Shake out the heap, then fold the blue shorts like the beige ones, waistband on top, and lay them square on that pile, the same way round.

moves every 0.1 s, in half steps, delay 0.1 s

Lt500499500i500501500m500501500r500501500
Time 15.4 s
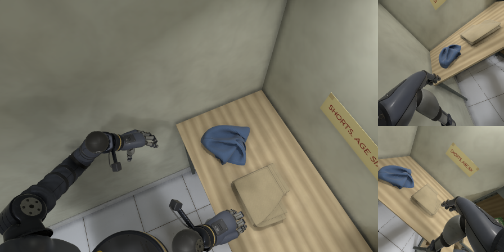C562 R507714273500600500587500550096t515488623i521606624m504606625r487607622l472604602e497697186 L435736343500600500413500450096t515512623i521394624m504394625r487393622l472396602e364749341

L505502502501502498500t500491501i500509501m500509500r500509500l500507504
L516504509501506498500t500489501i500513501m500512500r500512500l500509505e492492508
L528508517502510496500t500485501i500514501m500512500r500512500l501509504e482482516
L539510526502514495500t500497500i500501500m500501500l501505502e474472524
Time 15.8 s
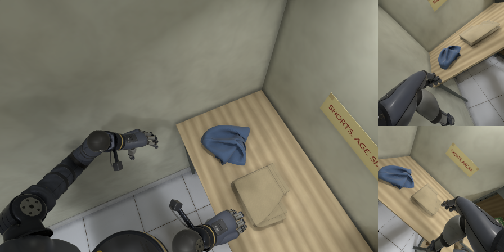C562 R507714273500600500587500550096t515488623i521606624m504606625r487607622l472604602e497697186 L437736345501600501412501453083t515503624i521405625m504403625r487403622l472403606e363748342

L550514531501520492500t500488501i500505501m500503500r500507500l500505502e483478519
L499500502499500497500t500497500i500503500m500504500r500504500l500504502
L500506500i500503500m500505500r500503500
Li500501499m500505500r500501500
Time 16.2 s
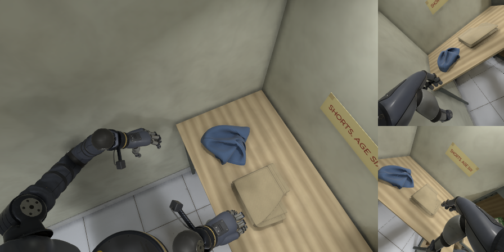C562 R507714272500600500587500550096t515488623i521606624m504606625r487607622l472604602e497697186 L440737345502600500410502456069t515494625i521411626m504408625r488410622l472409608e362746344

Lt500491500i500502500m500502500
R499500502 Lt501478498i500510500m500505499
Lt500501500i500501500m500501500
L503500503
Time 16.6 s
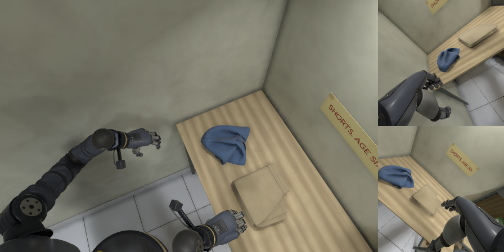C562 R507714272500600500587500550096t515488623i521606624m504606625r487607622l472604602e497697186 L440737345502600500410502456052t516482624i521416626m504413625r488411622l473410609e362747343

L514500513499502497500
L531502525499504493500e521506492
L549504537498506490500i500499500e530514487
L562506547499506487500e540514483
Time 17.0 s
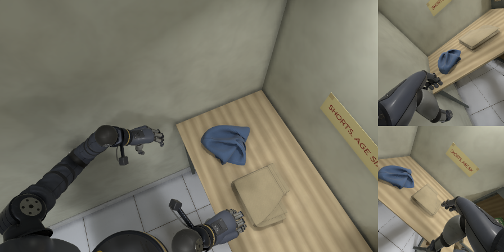C562 R507714273500600500587500550096t515488623i521606624m504606625r487607622l472604602e497697186 L445738349506600499410505457066t515494625i521413625m504412625r488411622l473410609e364747343

L571512558500506485500e544514480
L578520565503508484500e551514474
L584530568505508485500e556514472
L585540564506508485500e559512469
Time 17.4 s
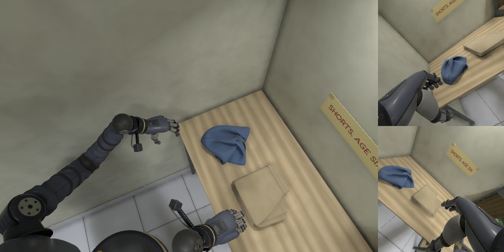C562 R507714273500600500587500550096t515488623i521606624m504606625r487607622l472604602e497697186 L461741362516599499408514463067t515494625i521412626m504412625r488411622l473410609e373750339

L582548556507508488500e558512467
L578554546509508491500e556508468
L571558533510506491500e549506467
L562556523510506493500e544504469
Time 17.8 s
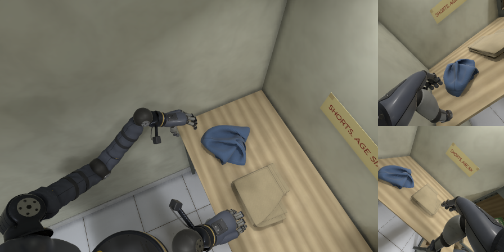C562 R507715273500600500587500550096t515488623i521606624m504606625r487607622l472604602e497697186 L479751373523597502407522469067t515494625i521412626m504412625r488411622l473410609e386752332

L551548514508506497500e537500475
L538538508507506499500e529500480
L525526502507504499500e517502486
L513512501
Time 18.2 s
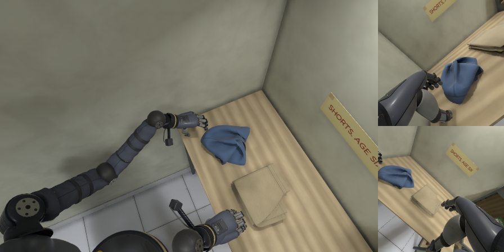C562 R507715273500600500587500550096t515488623i521606624m504606625r487607622l472604602e497697186 L489761376525597505407525475067t515494625i521412626m504412625r488411622l473410609e394751327

L504504500
hold
hold
L500502500
L503506499
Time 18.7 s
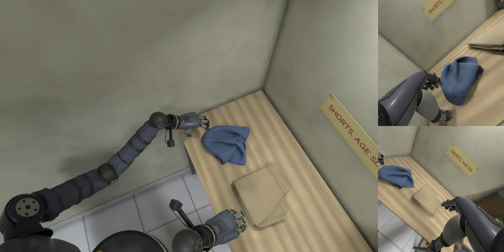C562 R507714273500600500587500550096t515488623i521606624m504606625r487607622l472604602e497697186 L490762376525597507407526475067t515494625i521412626m504412625r488411622l473410609e395752326

L503510499
L503512499
L504510500
L504510500
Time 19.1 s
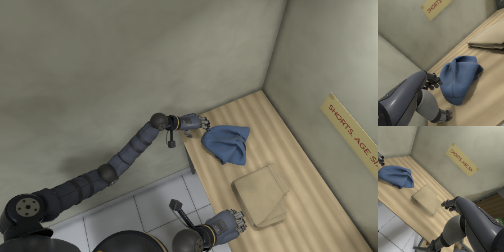C562 R507714273500600500587500550096t515488623i521606624m504606625r487607622l472604602e497697186 L490764376525597507407526475067t515494625i521412626m504412625r488411622l473410609e395752326

L504510500
L503510499
L503510499
L504512502
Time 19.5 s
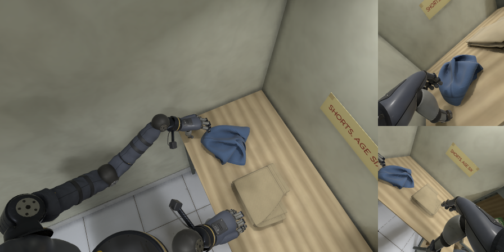C562 R507714273500600500587500550096t515488623i521606624m504606625r487607622l472604602e497697186 L491766376525597507407526475067t515494625i521412626m504412625r488411622l473410609e396752325

L504512502
L504510500
L503510499
L503510499
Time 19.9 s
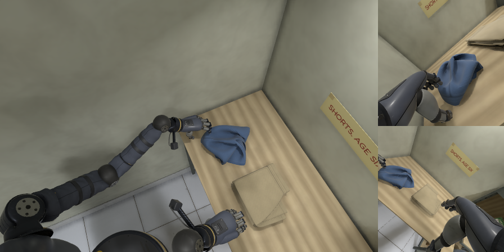C562 R507714273500600500587500550096t515488623i521606624m504606625r487607622l472604602e497697186 L492769376525597506407526475067t515494625i521412626m504412625r488411622l473410609e396752325

L503510499
L504510500
L503512499
L503510499
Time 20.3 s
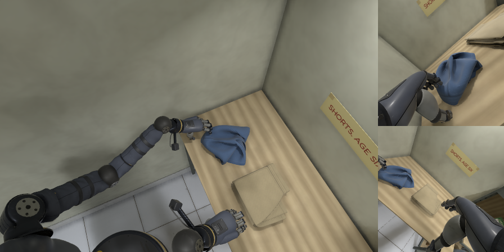C562 R507714273500600500587500550096t515488623i521606624m504606625r487607622l472604602e497697186 L493771376525597507407526475067t515494625i521412626m504412625r488411622l473410609e396753325

L502512501
L502510501
L503510499
L503512499
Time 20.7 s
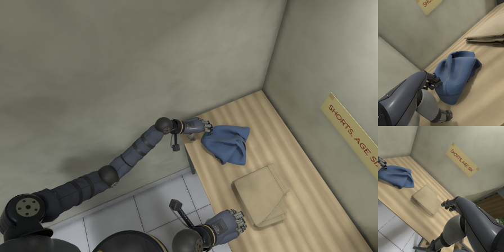C562 R507714273500600500587500550096t515488623i521606624m504606625r487607622l472604602e497697186 L493773376525597507407526475067t515494625i521412626m504412625r488411622l473410609e396753324

L502512501
L502510501
L502510501
L502512501
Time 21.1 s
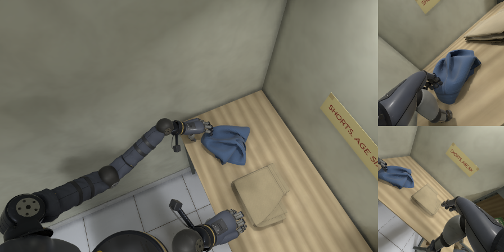C562 R507714273500600500587500550096t515488623i521606624m504606625r487607622l472604602e497697186 L494776376525597507407526475067t515494625i521412626m504412625r488411622l473410609e396753324

L502512501
L502512501
L502512501
L502510501
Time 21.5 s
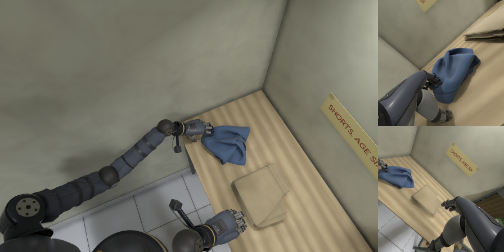C562 R507714273500600500587500550096t515488623i521606624m504606625r487607622l472604602e497697186 L494778376525597507407526475067t515495625i521412626m504412625r488411622l473410609e396753324

L503516499
L500500500
hold
hold
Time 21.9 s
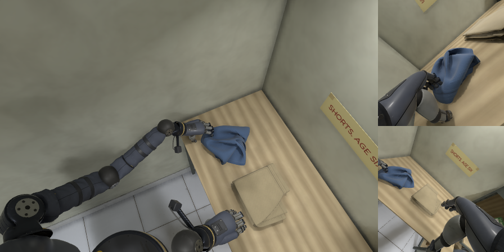C562 R507714273500600500587500550096t515488623i521606624m504606625r487607622l472604602e497697186 L494778376525597506406525475067t515494625i521412626m504412625r488411622l473410609e397753324

hold
hold
hold
L504504500499500508500t500496500i500504500m500505500r500505500l500504500
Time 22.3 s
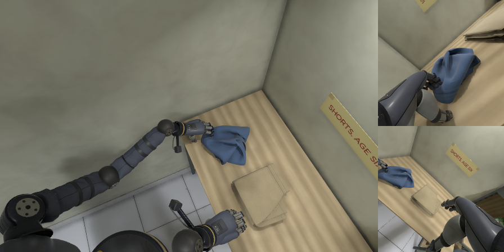C562 R507714273500600500587500550096t515488623i521606624m504606625r487607622l472604602e497697186 L494778376525597507407526475067t515494625i521412626m504412625r488411622l473410609e397753324

L508506501496500514500
L511508500495498517500t500496500i500505500m500505500r500505500l500504500
L508508501496500518500t500496500i500505500m500505500r500505500l500505500
L510508502496500518500t500496500i500505500m500505500r500505500l500506500
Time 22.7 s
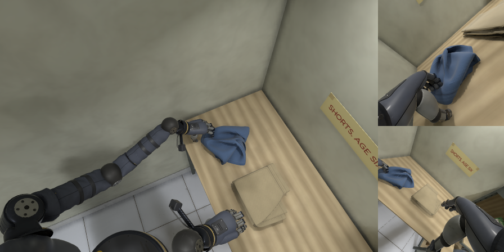C562 R507714273500600500587500550096t515488623i521606624m504606625r487607622l472604602e497697186 L496779376515599504405515474060t515491625i521417625m504417625r488416622l473414609e400749325

L508508501495500515500t500496500i500505500m500505500r500505500
L506504501498500510500t500496500i500505500m500505500r500505500l500505500
Lt500496500i500505500m500505500r500505500l500505500
Lt500496500i500505500m500505500r500505500l500505500
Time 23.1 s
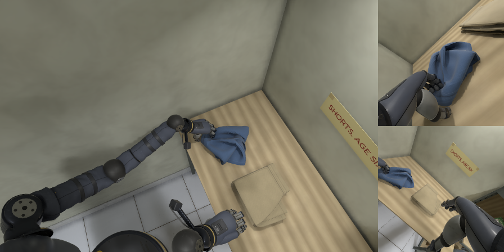C562 R507714273500600500587500550096t515488623i521606624m504606625r487607622l472604602e497697186 L497780377505600502404506474050t515487625i521422626m504423625r488422622l473421609e406743327

Lt500496500i500505500m500505500r500505500l500505500
Lt500495500i500506500m500505500r500505500l500505500
Lt500495500i500506500m500505500r500505500l500505500
Lt500495500i500506500m500505500r500505500l500505500
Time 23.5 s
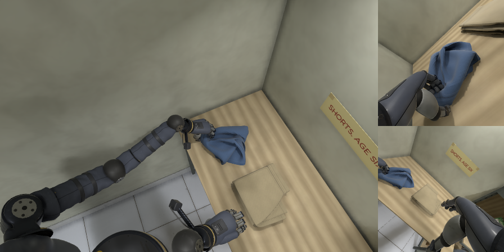C562 R507714273500600500587500550096t515488623i521606624m504606625r487607622l472604602e497697186 L497780377506600502404506474039t515482625i521427626m504429625r488428622l473428609e406743327

Lt500495500i500506500m500505500r500505500l500505500
Lt500495500i500507500m500505500r500505500l500505500
Lt500495500i500507500m500505500r500505500l500505500
L498504499t500494500i500508500m500505500r500505500l500505500
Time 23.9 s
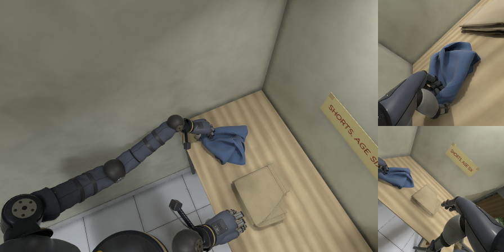C562 R507714273500600500587500550096t515488623i521606624m504606625r487607622l472604602e497697186 L497780377506600502404506474028t515477625i521432626m504435625r488434622l472434609e406743327

Lt500494500i500508499m500505500r500505500l500505500
Lt499494500i500509499m500505500r500505500l500505500
Lt499494500i500508499m500505500r500505500l500505500
Lt500494500i500507500m500505500r500505500l500505500
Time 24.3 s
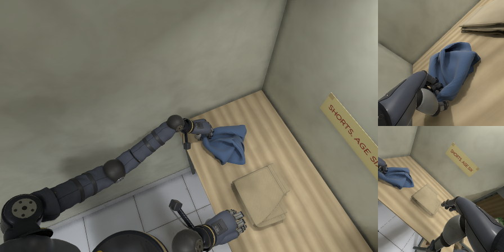C562 R507714273500600500587500550096t515488623i521606624m504606625r487607622l472604602e497697186 L497780376506600502404506474015t515471625i521440626m504441625r488440622l472440609e406743327

Lt500494500i500507500m500505500r500506500l500505500
Lt500493500i500508499m500505500r500506500l500505500
Lt500493499i500509498m500506499r500506500l500505500
Lt500493500i500508498m500506500r500506500l501505500
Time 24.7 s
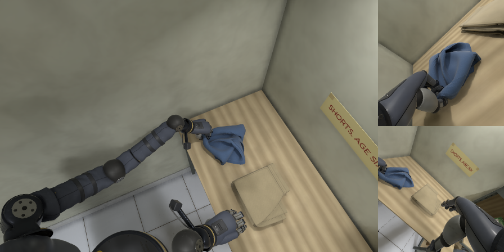C562 R507714273500600500587500550096t515488623i521606624m504606625r487607622l472604602e497697186 L497780376506600502404506474003t515465625i521446626m504447626r488446622l472446609e406743327

Lt500492499i500503499m500506499r500506499l501504500
Lt500495499i499504499m500502499
Lt502480493i498512496m500506497
Lt503467486i498518492m501509495
Lt505459479i498524489m501512494r500501500
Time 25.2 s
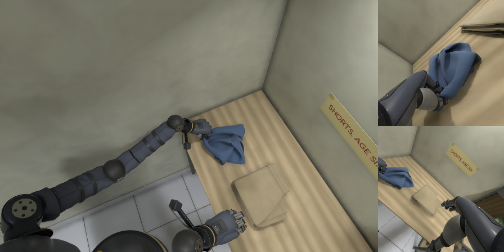C562 R507714273500600500587500550096t515488623i521606624m504606625r487607622l472604602e497697186 L497780376506600502404506474001t515464626i521448626m504449626r487452622l473451609e406743327

L499502502
L500494500
L503480499499500497500i498523489
L506460496500500496500
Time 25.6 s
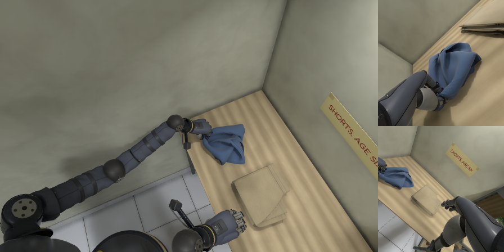C562 R507714273500600500587500550096t515488623i521606624m504606625r487607622l472604602e497697186 L497780376506600502404506474000t514463625i521449626m506449626r487453622l473451609e406743327

L509444495501500494500t505461480
L510432493501500492500
L510426491501500492500
L509422489502500490500
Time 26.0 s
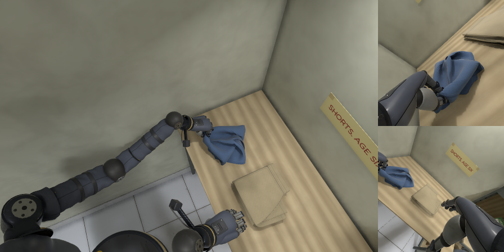C562 R507714273500600500587500550096t515488623i521606624m504606625r487607622l472604602e497697186 L498769375510599502404510474000t515463625i522449626m506448626r487453622l473451609e406742327

L508422486503498488500
L505424483504498486500
L506424481505498485500
L506424481505498485500
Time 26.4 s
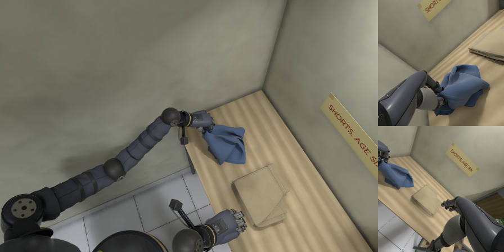C562 R507714273500600500587500550096t515488623i521606624m504606625r487607622l472604602e497697186 L500753373518598505405519474000t515463625i522449626m506448626r487453622l473451609e407741327

L506424481505500485500
L504424480505500485500e498492510
L505426478503498484500e494492513
L504426480503498484500
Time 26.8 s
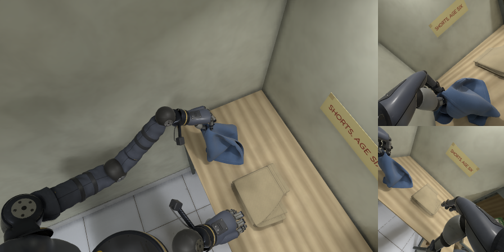C562 R507714273500600500587500550096t515488623i521606624m504606625r487607622l472604602e497697186 L502736369530595509409531474000t515462625i522449626m506448626r487453622l473451609e407740328

L504424480505498485500
L504424480505498483500
L504424482505500483500
L503424484505500485500
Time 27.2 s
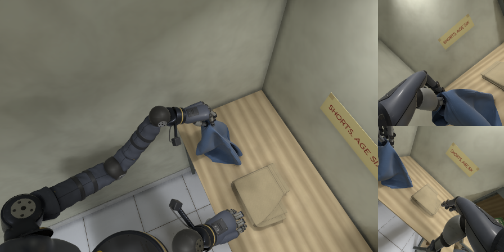C562 R507714273500600500587500550096t515488623i521606624m504606625r487607622l472604602e497697186 L504720364541590512414543474000t515462625i522448626m506448626r487453622l473451609e408738328

L500424485503498484500
L500424485505498485500
L501424487504500486500e500472520
L501422487505500485500e501468522
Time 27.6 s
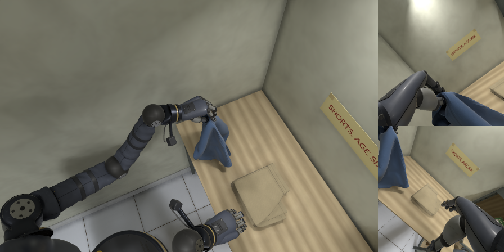C562 R507714273500600500587500550096t515488623i521606624m504606625r487607622l472604602e497697186 L505704361551585516419553474000t515462625i522448626m506448626r487453622l473451609e411735328

L499424488505498485500
L499424487505500485500
L499422487505500485500
L499430488504500486500
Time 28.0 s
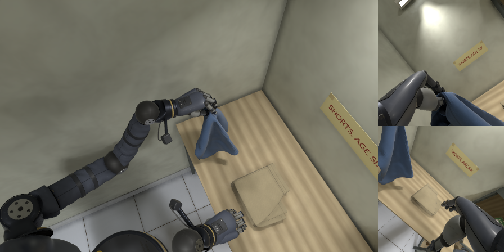C562 R507714273500600500587500550096t515488623i521606624m504606625r487607622l472604602e497697186 L505687359560578519426563476000t515462625i522448626m506448626r487453622l473451609e413728331

L498440490503498488500
L498456495502498490500
L500470496502500495500
L499482497
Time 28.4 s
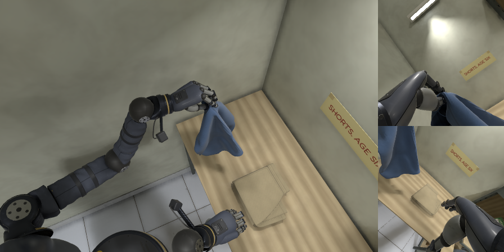C562 R507714273500600500587500550096t515488623i521606624m504606625r487607622l472604602e497697186 L505674357566572521432569477000t515462625i522448626m506448626r487453622l473451609e415724331

L498494499501500498500
L500500500
hold
hold
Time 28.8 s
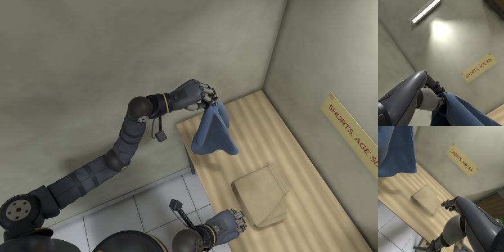C562 R507714273500600500587500550096t515488623i521606624m504606625r487607622l472604602e497697186 L505672357567571522433570478000t515462625i522448626m506448627r487453622l473451609e416723331

hold
hold
hold
hold
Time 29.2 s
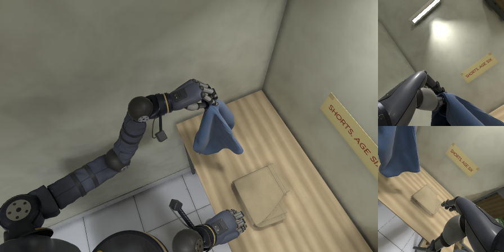C562 R507714273500600500587500550096t515488623i521606624m504606625r487607622l472604602e497697186 L505672357567571522433570478000t515462625i522448626m506448627r487453622l473451609e416723331

hold
hold
hold
hold
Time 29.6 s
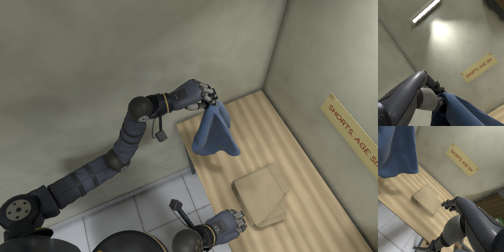C562 R507714273500600500587500550096t515488623i521606624m504606625r487607622l472604602e497697186 L505672357567571522433570478000t515462625i522448626m506448627r487453622l473451609e416723331

hold
hold
hold
hold
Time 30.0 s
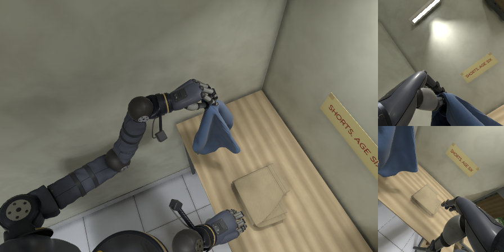C562 R507714273500600500587500550096t515488623i521606624m504606625r487607622l472604602e497697186 L505672357567571522433570478000t515462625i522448626m506448627r487453622l473451609e416723331

hold
hold
hold
hold
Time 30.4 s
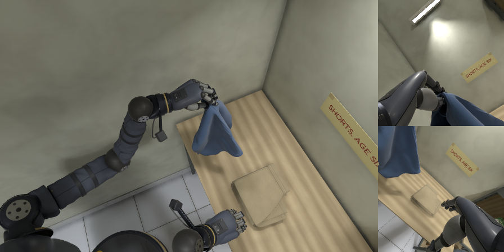C562 R507714273500600500587500550096t515488623i521606624m504606625r487607622l472604602e497697186 L505672357567571522433570478000t515462625i522448626m506448627r487453622l473451609e416723331

hold
hold
hold
hold
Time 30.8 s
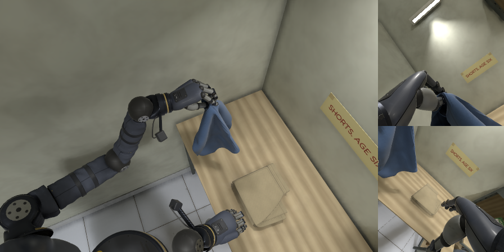C562 R507714273500600500587500550096t515488623i521606624m504606625r487607622l472604602e497697186 L505672357567571522433570478000t515462625i522448626m506448627r487453622l473451609e416723331

hold
hold
hold
hold
